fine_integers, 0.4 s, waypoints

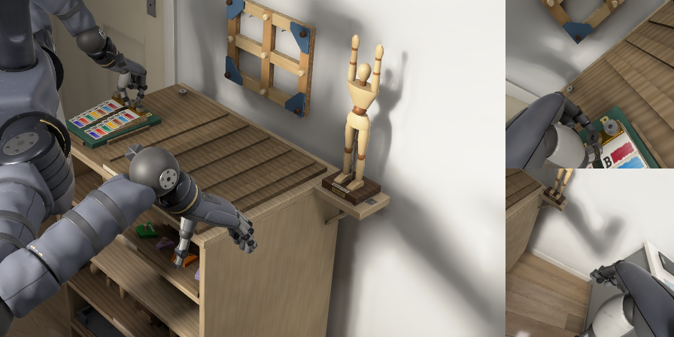R 341 -360 257, 0 0 -100, 94 34 0, 96, tips 15 -12 123, 21 106 124, 4 106 125, -13 107 122, -28 104 102. L 309 544 80, 0 0 -100, -89 -46 0, 8, tips 15 -30 124, 15 -61 125, 7 -45 63, -11 -42 56, -22 -42 51. Base. Camera 126 -1453 1109, 21 82 -53, 97 -23 4
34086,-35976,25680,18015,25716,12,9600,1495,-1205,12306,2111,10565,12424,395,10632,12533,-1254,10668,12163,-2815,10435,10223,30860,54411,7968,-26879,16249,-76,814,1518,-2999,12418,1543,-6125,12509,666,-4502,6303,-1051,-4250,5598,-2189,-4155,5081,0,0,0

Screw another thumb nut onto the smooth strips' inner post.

34097,-35974,25675,18010,25710,7,9600,1492,-1200,12307,2113,10562,12425,393,10631,12533,-1256,10665,12164,-2816,10434,10224,30734,54456,7937,-18656,25292,-40,0,1637,-4413,12016,1739,-4881,12075,663,-4511,6305,-1007,-4203,5629,-2111,-4077,5158,0,-2,0
